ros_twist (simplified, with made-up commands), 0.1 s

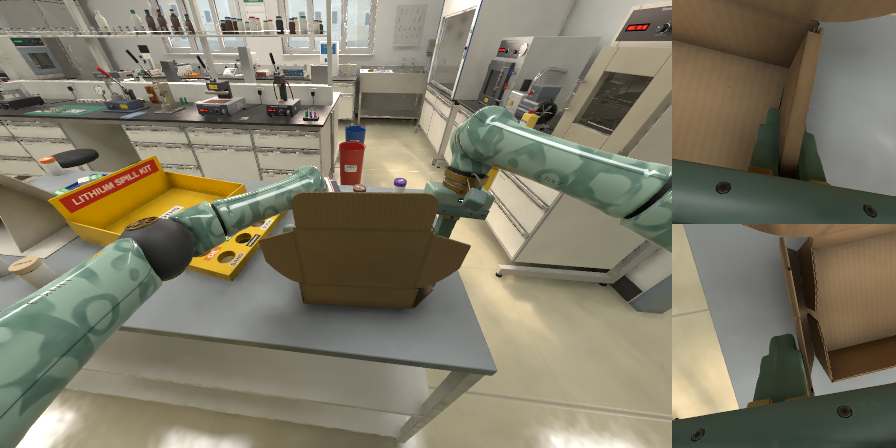R 546 -167 980, -15 10 -98, -5 99 10, 0. L 509 108 876, -51 -3 -86, -4 100 -2, 9. Base. Head 6 39. Camera 185 9 1305, 77 8 -63, 11 -99 0

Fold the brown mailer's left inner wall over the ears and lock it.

right_twist: {linear: {x: -0.005, y: 0.062, z: 0.020}, angular: {x: -0.25, y: -0.01, z: 0.05}}
right_gripper: {position: 0.000}
left_twist: {linear: {x: 0.000, y: 0.000, z: 0.000}, angular: {x: 0.00, y: 0.00, z: 0.00}}
left_gripper: {position: 0.007}
cmd_vel: {linear: {x: 0.000, y: 0.000}, angular: {z: 0.00}}
head: {pan: 0.00, tilt: 0.00}
